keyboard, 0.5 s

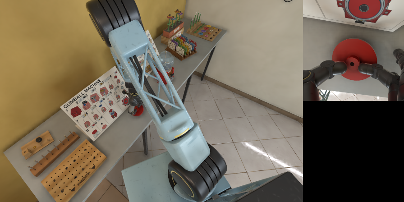R -103 886 600, 0 100 0, 50 0 87, 22, tips 0 -25 157, 30 95 176, 0 20 159, -30 99 175. Base. Camera 919, 0 80 60, 100 0 0

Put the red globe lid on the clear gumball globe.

> d35 r97 w53 q2 x16 thumb 0 0 1 middle 0 1 0 ring 0 -3 1
